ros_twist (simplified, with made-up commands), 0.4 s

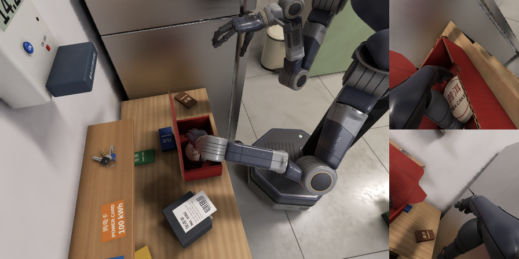R 441 -25 267, 49 13 -86, 84 22 50, 96, tips 15 -12 123, 21 106 124, 4 106 125, -13 107 122, -28 104 102. L 546 268 18, 26 4 -97, -27 96 -3, 96, tips 15 18 120, 21 -109 122, 4 -110 124, -13 -109 120, -27 -105 102. Base. Camera 464 694 768, 11 -57 -81, -99 -10 -7

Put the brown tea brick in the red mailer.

right_twist: {linear: {x: 0.000, y: 0.000, z: 0.000}, angular: {x: 0.00, y: 0.00, z: 0.00}}
right_gripper: {position: 0.096}
right_thumb: {thumb_x: 0.000, thumb_y: 0.000, thumb_z: 0.000}
right_index: {index_x: 0.000, index_y: 0.000, index_z: 0.000}
right_middle: {middle_x: 0.000, middle_y: 0.000, middle_z: 0.000}
right_ring: {ring_x: 0.000, ring_y: 0.000, ring_z: 0.000}
right_little: {little_x: 0.000, little_y: 0.000, little_z: 0.000}
left_twist: {linear: {x: 0.000, y: 0.001, z: 0.018}, angular: {x: 0.00, y: 0.00, z: 0.00}}
left_gripper: {position: 0.096}
left_thumb: {thumb_x: 0.000, thumb_y: 0.000, thumb_z: 0.000}
left_index: {index_x: 0.000, index_y: 0.003, index_z: 0.000}
left_middle: {middle_x: -0.001, middle_y: 0.002, middle_z: -0.001}
left_ring: {ring_x: 0.000, ring_y: 0.000, ring_z: 0.000}
left_little: {little_x: -0.001, little_y: -0.005, little_z: -0.003}
cmd_vel: {linear: {x: 0.000, y: 0.000}, angular: {z: 0.000}}
